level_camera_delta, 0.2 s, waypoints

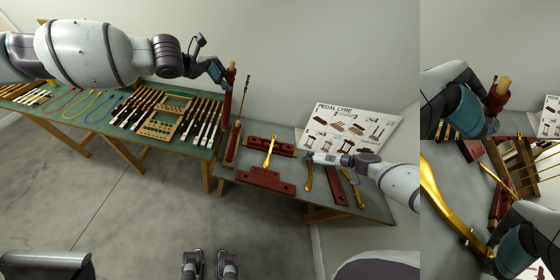R 616 767 420, 7 86 51, -94 -11 31, 8, tips 20 37 153, 24 74 155, 9 56 79. L 72 312 499, 73 68 -9, -11 -1 -99, 10, tips 22 -38 153, 23 -79 154, 9 -56 79. Base. Camera 789, 0 81 59, 100 0 0

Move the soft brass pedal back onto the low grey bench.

R500497500500500500503t500497500i500502499m500499501 L500499500500501499490t503477492i504523491m500500500 B499500500
